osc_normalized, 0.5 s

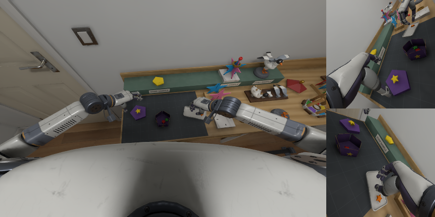R 403 -195 79, 2 2 -100, 78 62 2, 18, tips 15 30 124, 24 63 125, 6 63 125, -10 41 66, -22 39 59. L 430 174 116, 16 -18 -97, -64 73 -24, 96, tips 15 12 123, 23 -105 125, 6 -106 125, -9 -40 66, -21 -39 59. Base. Head 0 62. Camera 114 0 671, 46 0 -89, 0 -100 0

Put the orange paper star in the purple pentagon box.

[0.065, -0.323, -0.227, 0.000, 0.000, 0.000, 0.61, 0.000, 0.000, 0.000, 0.000, 0.000, 0.000, 0.000, 0.000, 0.000, 0.000, 0.000, 0.000, 0.000, 0.000, 0.000, 0.000, 0.000, 0.000, 0.000, 0.000, 0.000, -1.00, 0.000, 0.000, 0.000, 0.000, 0.000, 0.000, 0.000, 0.000, 0.000, 0.000, 0.000, 0.000, 0.000, 0.000, 0.000, 0.000, 0.000, 0.000, 0.000, 0.000]
